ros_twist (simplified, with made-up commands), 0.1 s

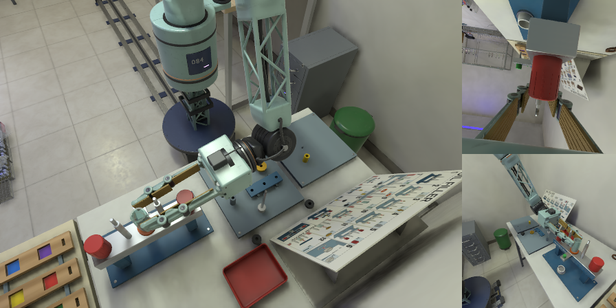R 839 -457 194, 0 -99 -13, 100 0 -1, 45. Base. Camera 1126 -412 764, -48 28 -83, 50 86 0

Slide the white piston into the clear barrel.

twist: {linear: {x: 0.003, y: 0.075, z: 0.008}, angular: {x: 0.00, y: 0.00, z: 0.00}}
gripper: {position: 0.045}
cmd_vel: {linear: {x: 0.000, y: 0.000}, angular: {z: 0.00}}
